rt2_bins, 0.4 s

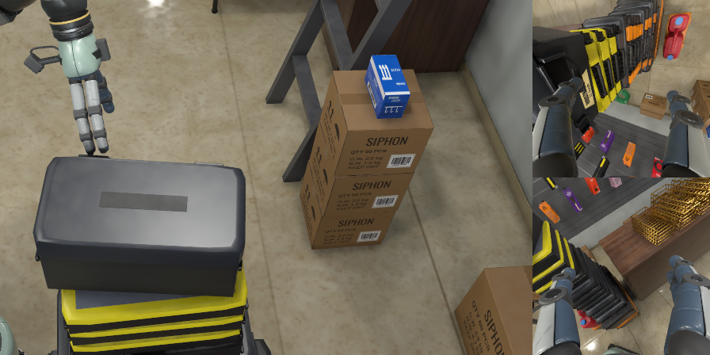R 651 -183 1252, 79 35 -51, 25 -94 -24, 126, tips 0 -75 146, 12 74 147, -12 74 147. L 551 324 1306, 44 -17 -88, -54 74 -41, 126, tips 0 75 146, 12 -62 150, -12 -74 146. Camera 1125 -200 2200, -28 54 -79, 81 58 11

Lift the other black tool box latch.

0 128 128 128 128 128 128 0 128 128 128 128 128 128 128 128 128 125 132 119 128 128 128 0 128 128 128 128 118 125 128 128 128
